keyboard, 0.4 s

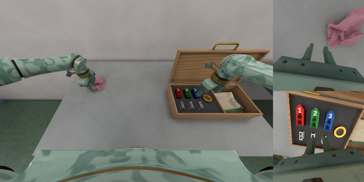R 370 433 293, -4 100 5, 92 1 39, 24. L -300 497 385, 0 100 0, 15 0 99, 35. Base. Head 0 54. Camera 592, 0 81 58, 100 0 0

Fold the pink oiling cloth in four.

R> a78 r6 s5 i4 q14 j2 L> d8 f8 w20 e3
